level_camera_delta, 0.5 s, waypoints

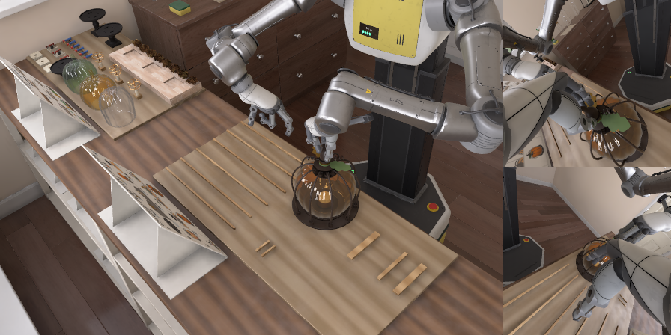R -39 927 1150, 1 100 3, 89 0 -46, 104, tips 9 -10 133, 25 112 135, 6 113 135, -11 44 71. L 104 901 987, 2 100 -2, 28 -3 -96, 25, tips 15 -28 134, 26 -69 136, 7 -69 135, -11 -47 60. Base. Camera 1903, -7 69 72, 99 10 0

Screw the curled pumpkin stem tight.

R501500500t500500500i500500500m500500500r500500500 L505440499501500501511t499503500i499493500m500493500r500503510 B500500500
